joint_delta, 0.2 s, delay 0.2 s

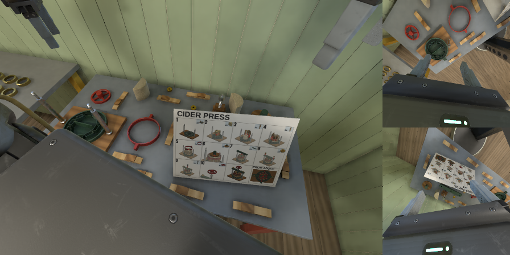R joints 156 5 -119 95 -62 64 -58, 418 -59 563, 0 -1 -100, -84 54 0, 110. L joints 2 138 -10 103 -69 45 69, 338 586 463, 0 0 -100, -62 -79 0, 72. Torso joints 739. Base. Camera 113 36 684, 50 27 -82, 47 -88 0

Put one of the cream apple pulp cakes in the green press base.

R502501500502499501500500 L499500501499500501500500 B500500398
